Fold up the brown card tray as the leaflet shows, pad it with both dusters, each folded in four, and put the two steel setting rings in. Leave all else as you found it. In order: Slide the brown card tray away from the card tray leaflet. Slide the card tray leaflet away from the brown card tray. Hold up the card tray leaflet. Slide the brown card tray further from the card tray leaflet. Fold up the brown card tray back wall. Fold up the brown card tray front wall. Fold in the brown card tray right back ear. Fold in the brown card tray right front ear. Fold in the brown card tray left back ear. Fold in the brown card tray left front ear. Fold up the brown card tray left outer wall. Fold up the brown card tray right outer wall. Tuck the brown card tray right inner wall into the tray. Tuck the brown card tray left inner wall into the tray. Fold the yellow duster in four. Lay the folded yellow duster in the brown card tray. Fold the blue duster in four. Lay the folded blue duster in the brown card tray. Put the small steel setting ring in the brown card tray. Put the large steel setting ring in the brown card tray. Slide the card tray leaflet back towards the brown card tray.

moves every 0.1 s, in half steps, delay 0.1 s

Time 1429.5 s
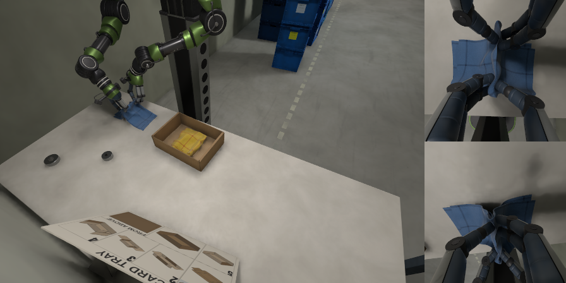C549 R387656436509599513417500556000t500492643i512509645m488508645e383576520 L399656453483593467417504555000t500508644i512491646m488491645e501575484

R503446501 L503446501
R503444501 L504444501501500502500
R502442499 L504442501
R503440501 L504438501503500501500
R503438501 L504436501
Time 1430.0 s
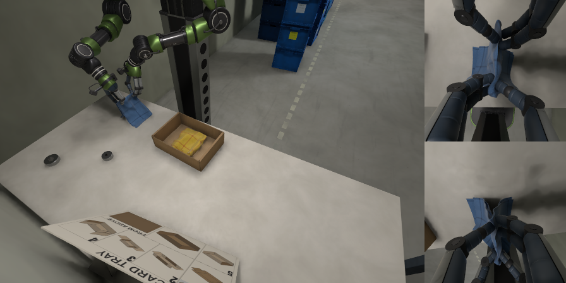C549 R387645436508599512417500556000t500492643i512509645m488508645e384576523 L399645453481593468417503556001t500508644i512491646m488491645e505574486

R504436501 L504436501
R504434499 L504434499
R504432499 L504432499501500502500
R504428499 L504430499
R506426498 L504428501
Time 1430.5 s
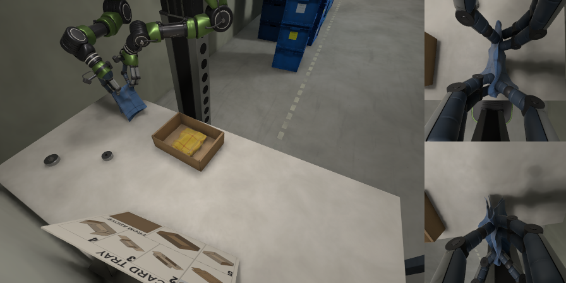C549 R388629436508599512417500556000t500492643i512509645m488508645e384576524 L400629453480593469417501556001t500508644i512491646m488491645e507573487

R506424498 L506426500502502499500
R506428498 L506428500
R504448499 L504450499
R503474501
L501492502
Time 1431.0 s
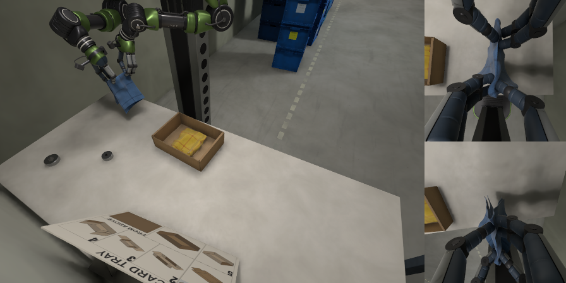C549 R389616435508599512417500556000t500492643i512509645m488508645e384576522 L401616452480593470418500557001t500508644i512491646m488491645e507573488

hold
hold
hold
hold
hold
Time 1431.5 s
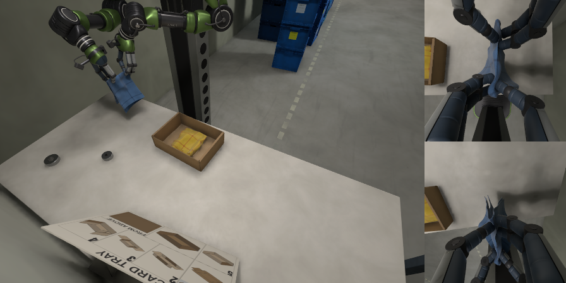C549 R389616435509599512417500556000t500492643i512509645m488508645e384576522 L401616452480593470418501557001t500508644i512491646m488491645e507573488

L499500504
hold
hold
hold
hold
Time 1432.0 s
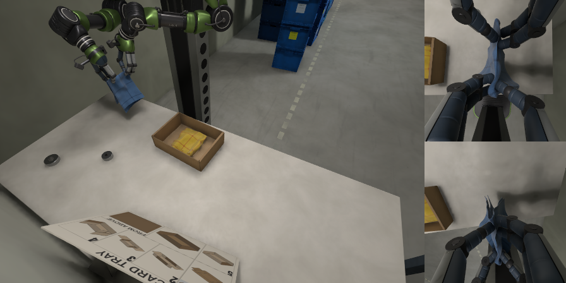C549 R389616435509599513417500556000t500492643i512509645m488508645e384576522 L401616453480593470418501557001t500508644i512490646m488491645e507573488

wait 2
R501490502498500501500 L501492502
R501482502 L501482502
R500476500 L501476502
R500476500 L501476502
R500482500 L501482502
